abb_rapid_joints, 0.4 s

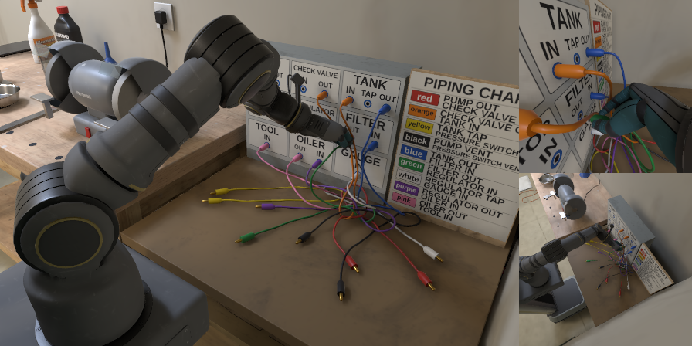R joints 29 52 49 91 74 -71 -3, 637 -78 148, 73 -11 -68, -15 -99 0, 3, tips 14 29 104, 14 50 105, 6 38 52. Torso joints 544. Base. Camera -118 -407 550, 69 51 -51, 59 -81 -1
MoveAbsJ [28.9,51.6,48.6,90.8,74.1,-71.2,-2.7], vmax, fine, tool0;
g_MoveTo 2.6;
Set_thumb [14.3,28.8,104.4];
Set_index [13.7,50.1,105.1];
Set_middle [5.6,37.9,52.3];
Set_torso [543.8];
Set_base [0.0,0.0,0.0];

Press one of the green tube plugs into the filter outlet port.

MoveAbsJ [27.8,53.1,48.0,87.8,74.0,-70.9,-4.2], vmax, fine, tool0;
g_MoveTo 0.0;
Set_thumb [14.3,38.7,101.0];
Set_index [15.1,40.2,101.9];
Set_middle [5.6,38.0,52.3];
